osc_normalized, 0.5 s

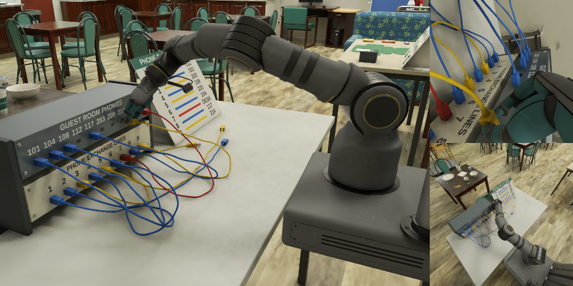R 633 -10 978, 52 3 -86, 0 100 4, 5, tips 14 26 104, 13 50 105, 6 38 52. Base. Camera 48 768 1312, 37 -84 -39, -91 -40 0

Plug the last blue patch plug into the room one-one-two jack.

[-0.080, -0.001, -0.001, 0.000, 0.000, 0.000, 1.00, 0.000, 0.000, 0.000, 0.000, 0.000, 0.000, 0.000, 0.000, 0.000, 0.000, 0.000, 0.000]
